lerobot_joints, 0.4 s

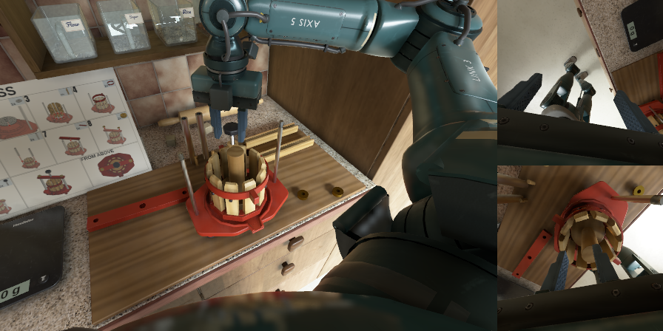R joints 107 59 -94 113 -78 95 -75, 411 -249 1133, 1 1 -100, -78 -63 -2, 38. L joints 134 71 -94 127 -55 111 -78, 282 281 1244, 0 0 -100, 65 -76 0, 110. Torso joints 478. Base. Head -38 45. Camera 93 -50 1409, 56 -44 -70, -61 -79 0
{"right_j1.pos": 106.9, "right_j2.pos": 58.8, "right_j3.pos": -93.9, "right_j4.pos": 113.0, "right_j5.pos": -77.9, "right_j6.pos": 95.2, "right_j7.pos": -74.5, "right_grip.pos": 34, "left_j1.pos": 134.1, "left_j2.pos": 71.2, "left_j3.pos": -93.9, "left_j4.pos": 126.6, "left_j5.pos": -54.5, "left_j6.pos": 110.9, "left_j7.pos": -78.1, "left_grip.pos": 100, "t1.pos": 478.3, "forward.pos": 0.0, "left.pos": 0.0, "turn_left.pos": 0.0, "pan.pos": -37.8, "tilt.pos": 44.6}

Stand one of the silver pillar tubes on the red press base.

{"right_j1.pos": 104.9, "right_j2.pos": 47.6, "right_j3.pos": -96.6, "right_j4.pos": 88.6, "right_j5.pos": -80.4, "right_j6.pos": 93.8, "right_j7.pos": -74.0, "right_grip.pos": 34, "left_j1.pos": 133.9, "left_j2.pos": 71.3, "left_j3.pos": -94.0, "left_j4.pos": 126.8, "left_j5.pos": -54.7, "left_j6.pos": 110.7, "left_j7.pos": -78.1, "left_grip.pos": 100, "t1.pos": 479.8, "forward.pos": 0.0, "left.pos": 0.0, "turn_left.pos": 0.0, "pan.pos": -37.8, "tilt.pos": 44.6}
